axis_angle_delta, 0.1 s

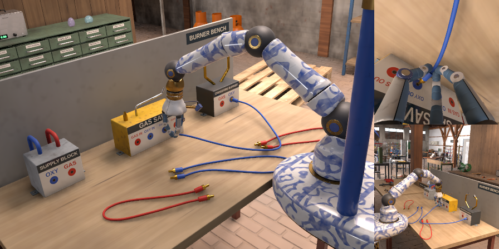R 624 184 59, 7 6 -100, -23 97 4, 4, tips 0 -19 148, 6 1 149, -5 2 149. Base. Camera -431 975 743, 70 -57 -44, -65 -75 -6

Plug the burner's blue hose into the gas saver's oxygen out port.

position: 0.4 -0.1 0.0; rotation: -0.08 0.07 -0.99 0.2; gripper: 0.2; thumb: 0.0 0.8 -0.3; index: -1.2 -0.5 -0.7; middle: 1.2 -0.6 -0.7
base: 0.0 0.0 0.0
